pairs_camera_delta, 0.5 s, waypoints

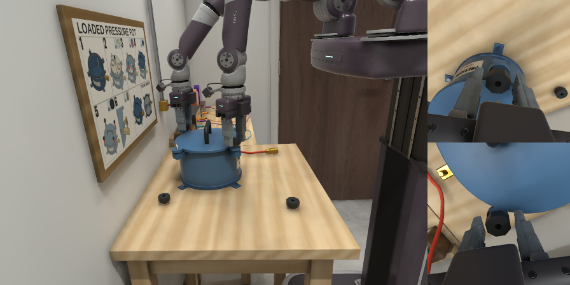R -101 -62 971, 7 94 34, -31 35 -88, 43. L 61 -10 797, 6 94 35, -73 28 -63, 43. Base. Camera 1243, -7 -94 -34

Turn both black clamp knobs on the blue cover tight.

R: position x=+0 y=+0 z=+0 rotation rx=+0.0 ry=+0.0 rz=+0.5 grip=-40 | L: position x=+0 y=+0 z=+0 rotation rx=-0.1 ry=-0.2 rz=+0.1 grip=-40 | base forward=+0 left=+0 turn_left=+0.0
